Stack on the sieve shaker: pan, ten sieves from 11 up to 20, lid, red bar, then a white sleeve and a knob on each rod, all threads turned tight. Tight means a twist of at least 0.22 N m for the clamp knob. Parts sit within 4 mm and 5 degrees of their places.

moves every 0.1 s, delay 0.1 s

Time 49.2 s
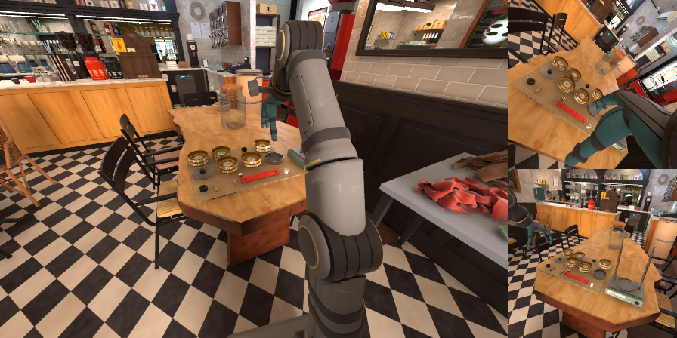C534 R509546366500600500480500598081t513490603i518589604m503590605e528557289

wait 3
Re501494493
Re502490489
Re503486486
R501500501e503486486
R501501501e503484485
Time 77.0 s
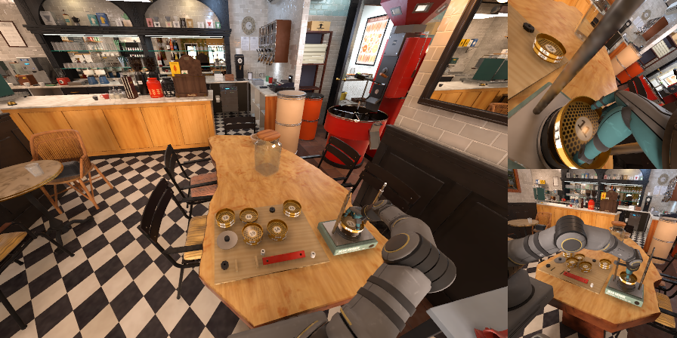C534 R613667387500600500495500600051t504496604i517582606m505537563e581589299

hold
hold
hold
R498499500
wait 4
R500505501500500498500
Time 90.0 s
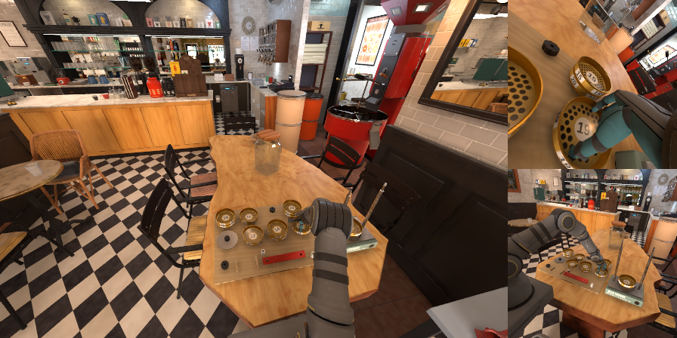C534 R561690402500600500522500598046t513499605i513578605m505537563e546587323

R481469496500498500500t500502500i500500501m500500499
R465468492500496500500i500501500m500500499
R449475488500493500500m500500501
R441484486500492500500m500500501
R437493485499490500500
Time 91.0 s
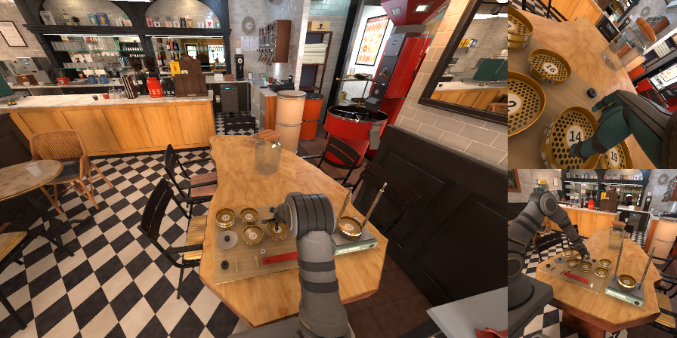C534 R524678394500600501503499600044t513501605i512578605m505537563e528573314

R439503485500491500500
R443506486500493501500e473503495
R459513490500495501500e486507503
R477518495e498510510
R492515499e505509511
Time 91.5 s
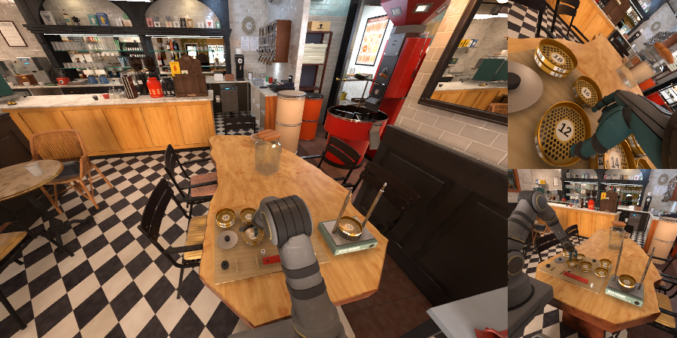C534 R498681387500600500490500599044t513501605i512578605m505537563e516574313

R499508500
hold
R501500500
hold
hold
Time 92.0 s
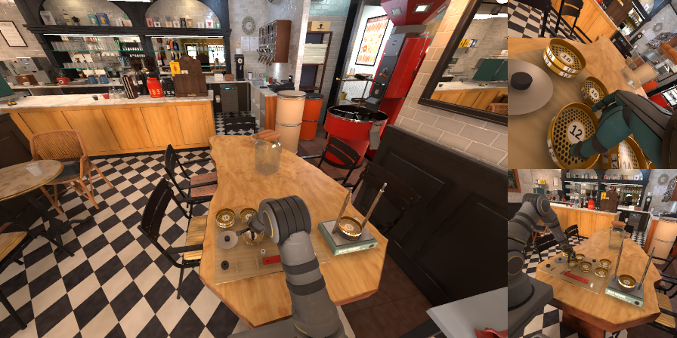C534 R497684387500600500490500599044t513501605i512578605m505537563e517576315

R502503501
R503506501
R503510501
R502512501
R501514500
R501514500
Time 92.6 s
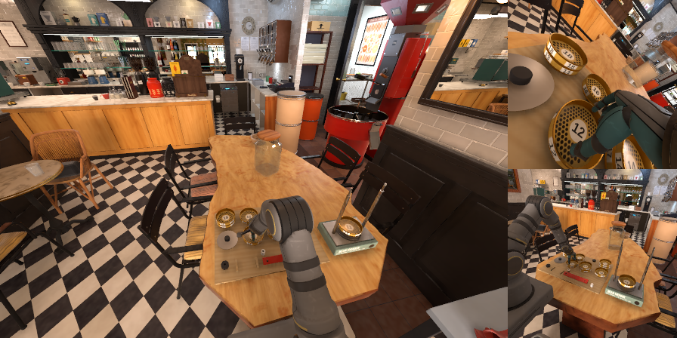C534 R498688387500600500490500599044t513501605i512578605m505537563e519578318

R501510500
hold
hold
hold
Rt498492500i505504501
Rt498486498i506513498
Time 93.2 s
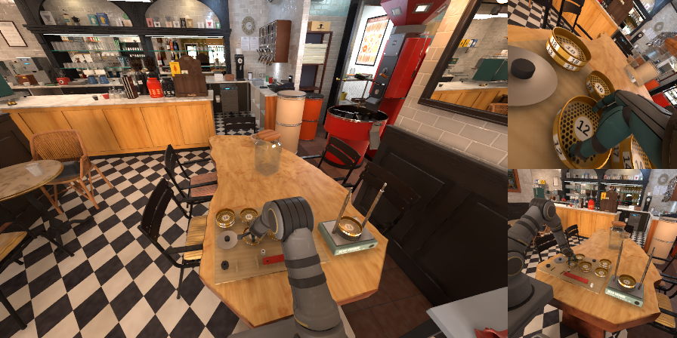C534 R498691387500600500490500599046t512499605i513579605m505537563e520580319

Rt498487497i505513497
Rt498488496i504517494
Rt497480491i504517494
Rt497477489
Rt496477489
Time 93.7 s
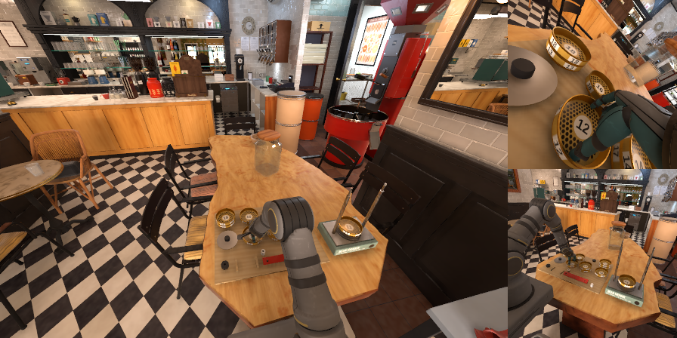C534 R498691387500600500490500599051t510495604i519581606m505537563e520580319

Rt493478489i500517494
Rt494478489i498518494
hold
hold
hold
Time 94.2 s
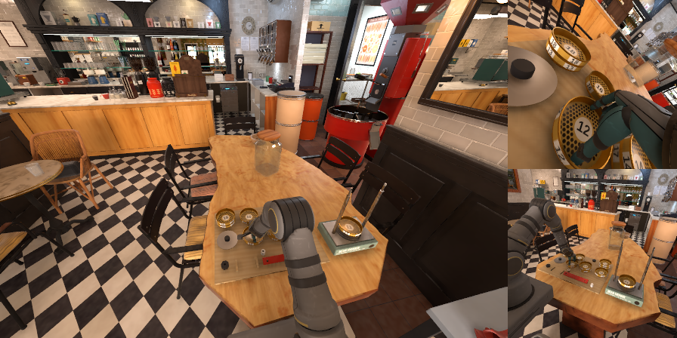C534 R498691387500600500490500599052t506494604i517580607m505537563e520580319

hold
R501488500
R501475500
R502457500
R505446498500499499500
R519446494500497500500
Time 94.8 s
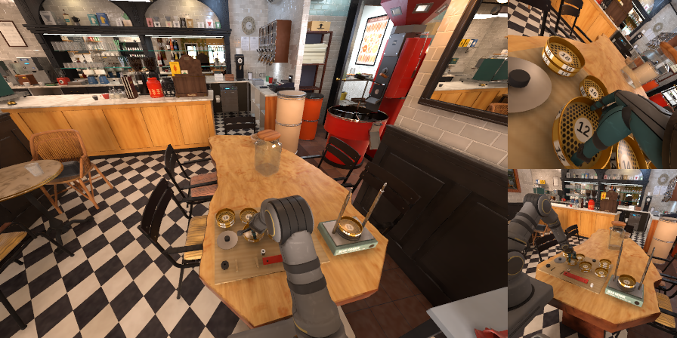C534 R499680387500600500489500599052t506493604i516579607m505537563e516573312

R535454489500495500500
R550472485499495500500
R556485484499494500500
R558493483499493500500
R561494482500493500500
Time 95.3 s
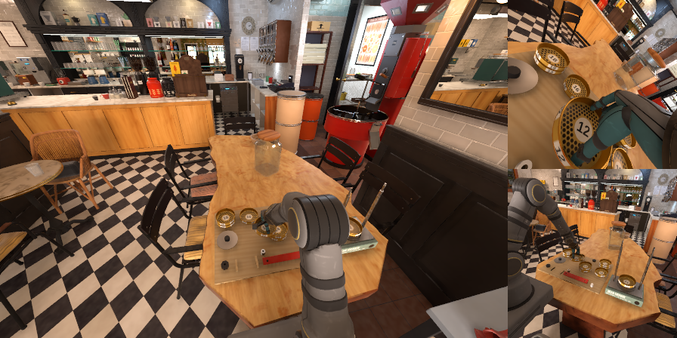C534 R517667381500600500482500598052t506493604i516579607m505537563e533563303

R563495481500493500500
R564495481500494500500
R566495481500495500500
R566495481e536501474
R566496480e527501475
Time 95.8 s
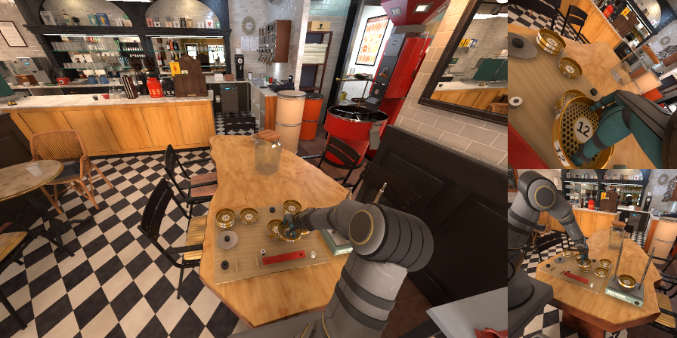C534 R541665374500600500473500596052t506493604i516579607m505537563e553563296

R566496480500501500500e520501478
R566496480500503500500
R566495480500505500500
R565495480499507500500
R565495480499508500500
